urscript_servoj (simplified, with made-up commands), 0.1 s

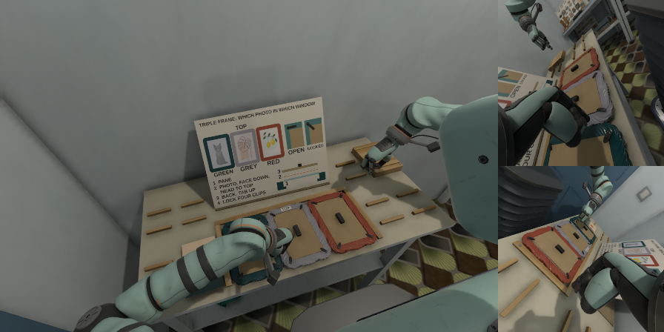R joints 60 78 -59 100 140 -73 -45, 456 -261 115, 0 0 -100, 1 100 0, 0, tips 18 37 68, 15 39 104, 5 36 63. L joints 41 54 -55 135 69 -73 36, 333 79 46, 0 0 -100, -43 90 0, 0, tips 18 -38 67, 15 -40 105, 5 -37 63. Torso joints 250. Base. Camera 82 198 659, 69 -14 -71, -27 -96 -7
right: servoj([1.0479, 1.3541, -1.0314, 1.7377, 2.4520, -1.2684, -0.7905])
right: rq_move(255)
right: set_thumb([0.018, 0.037, 0.068])
right: set_index([0.015, 0.039, 0.104])
right: set_middle([0.005, 0.036, 0.063])
left: servoj([0.7134, 0.9420, -0.9537, 2.3477, 1.2044, -1.2703, 0.6330])
left: rq_move(255)
left: set_thumb([0.018, -0.038, 0.067])
left: set_index([0.015, -0.040, 0.105])
left: set_middle([0.005, -0.037, 0.063])
set_torso([0.250])
set_base([0.000, 0.000, 0.0000])

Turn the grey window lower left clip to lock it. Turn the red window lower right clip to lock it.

right: servoj([1.0471, 1.3528, -1.0318, 1.7367, 2.4511, -1.2676, -0.7914])
right: set_thumb([0.017, 0.038, 0.068])
right: set_index([0.015, 0.040, 0.105])
left: servoj([0.6921, 0.8584, -0.9908, 2.3661, 1.0991, -1.3469, 0.7624])
left: set_thumb([0.019, -0.038, 0.067])
left: set_index([0.014, -0.041, 0.104])
left: set_middle([0.006, -0.036, 0.063])
set_base([0.000, 0.000, -0.0004])
